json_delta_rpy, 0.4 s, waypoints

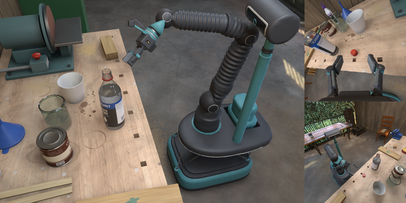R 501 47 992, 76 35 -54, 12 -91 -40, 68. Camera 609 935 1609, -16 -70 -69, -97 24 -1

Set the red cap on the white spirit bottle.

{"arm": {"position": {"x": 19.0, "y": 36.4, "z": -19.3}, "rotation": {"roll": -18.7, "pitch": -6.9, "yaw": 16.5}, "grip": 0.57}}
